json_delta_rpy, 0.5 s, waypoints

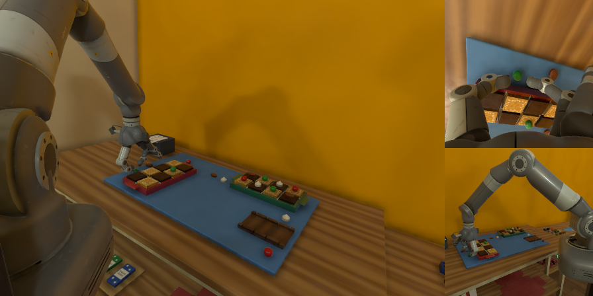R 689 6 39, 6 -3 -100, 90 -42 7, 29, tips 0 -28 158, 30 125 157, 0 25 160, -30 119 162. Base. Camera -200 -232 437, 94 -10 -32, -8 -99 9

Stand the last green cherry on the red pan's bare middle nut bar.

{"arm": {"position": {"x": 0.0, "y": -3.6, "z": -11.7}, "thumb": {"thumb_x": 0.0, "thumb_y": -0.3, "thumb_z": 0.7}, "index": {"index_x": 0.0, "index_y": 0.4, "index_z": 0.2}, "middle": {"middle_x": 0.0, "middle_y": -0.4, "middle_z": -0.1}, "ring": {"ring_x": 0.0, "ring_y": 5.6, "ring_z": -5.6}}}
